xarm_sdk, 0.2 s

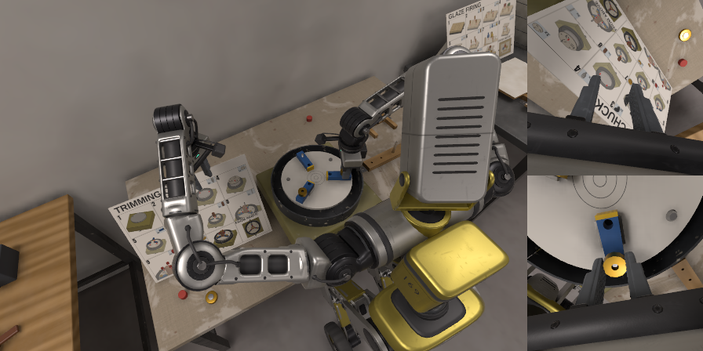R 291 9 178, 1 0 -100, 89 -45 1, 25. L 372 417 323, 0 0 -100, -60 80 0, 37. Base. Camera -108 385 895, 57 -16 -80, -42 -90 -12
right.set_servo_cartesian([290.8, 9.0, 178.4, 179.7, -0.5, 63.0])
right.set_gripper_position(195)
left.set_servo_cartesian([371.6, 417.0, 322.7, -179.8, 0.0, -143.2])
left.set_gripper_position(285)
base.move(0.0, 0.0, 0.0)

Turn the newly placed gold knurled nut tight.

right.set_gripper_position(288)
left.set_servo_cartesian([371.7, 417.1, 322.3, -179.8, 0.0, -143.2])
